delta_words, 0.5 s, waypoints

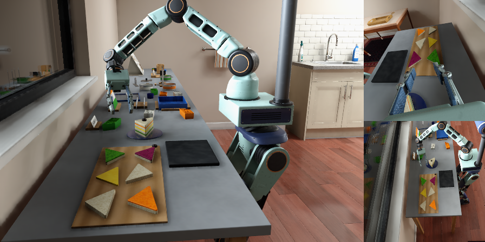R -235 281 1198, 23 61 -76, -95 -3 -31, 58. Base. Camera 1270, 0 27 96, 100 0 0

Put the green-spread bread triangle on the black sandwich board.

R left 55 down 45 near 79 tipaway 12 ccw 15 tipleft 4 B500500500
